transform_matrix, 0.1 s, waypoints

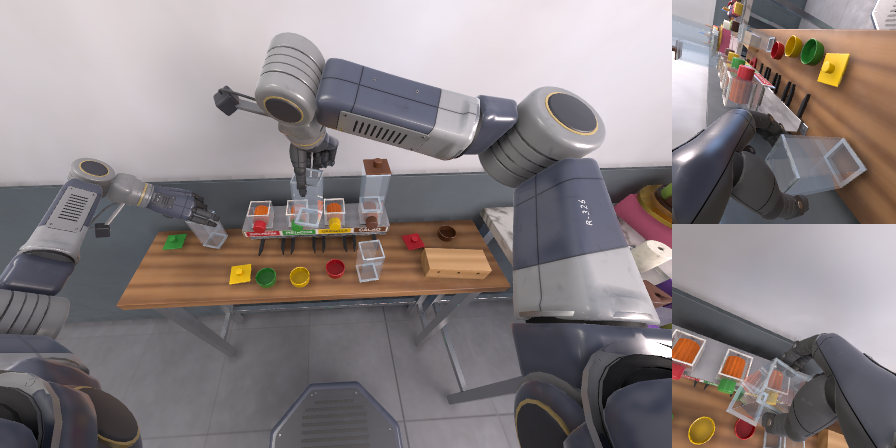R 501 41 1112, -7 7 -100, 97 -21 -8, 51, tips 16 12 124, 24 78 125, 7 78 125, -10 43 56, -22 41 51. L 582 372 917, 45 -12 -88, 26 96 0, 69, tips 15 -5 124, 24 -89 125, 7 -89 125, -10 -40 66, -22 -39 60. Base. Camera 112 -2 1420, 65 -3 -76, -4 -100 0
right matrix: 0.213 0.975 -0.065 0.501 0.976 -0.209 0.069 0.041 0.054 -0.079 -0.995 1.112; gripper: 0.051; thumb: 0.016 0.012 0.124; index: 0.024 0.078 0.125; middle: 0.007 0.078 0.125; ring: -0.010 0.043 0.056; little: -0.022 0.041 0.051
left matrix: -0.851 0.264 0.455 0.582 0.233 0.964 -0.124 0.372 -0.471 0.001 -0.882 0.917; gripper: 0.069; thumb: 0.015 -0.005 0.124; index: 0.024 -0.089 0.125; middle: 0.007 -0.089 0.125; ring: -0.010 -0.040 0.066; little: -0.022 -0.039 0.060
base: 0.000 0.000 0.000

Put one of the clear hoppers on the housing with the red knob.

right matrix: 0.146 0.986 -0.076 0.522 0.987 -0.140 0.081 0.090 0.069 -0.087 -0.994 1.115; gripper: 0.037; thumb: 0.017 0.034 0.121; index: 0.023 0.068 0.124; middle: 0.006 0.067 0.123; ring: -0.010 0.042 0.056; little: -0.021 0.040 0.052
left matrix: -0.851 0.264 0.455 0.582 0.233 0.964 -0.124 0.371 -0.471 0.001 -0.882 0.918; ring: -0.010 -0.041 0.065; little: -0.021 -0.039 0.060
base: 0.000 -0.001 0.000
